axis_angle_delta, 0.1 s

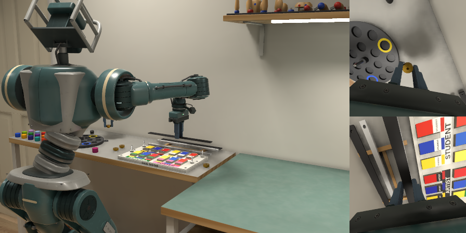R 530 -248 81, 0 0 -100, -99 13 0, 23. L 590 184 82, 1 0 -100, 59 -81 0, 25. Base. Camera -1063 -906 514, 90 39 -19, 39 -92 1

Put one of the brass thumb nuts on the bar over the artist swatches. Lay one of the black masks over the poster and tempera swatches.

right position: -4.9 0.7 0.3; rotation: 0.16 0.98 -0.08 0.3; gripper: 1.7
left position: -0.9 4.6 1.4; rotation: 0.00 0.03 1.00 19.0; gripper: 0.0
base: 0.0 0.0 0.0
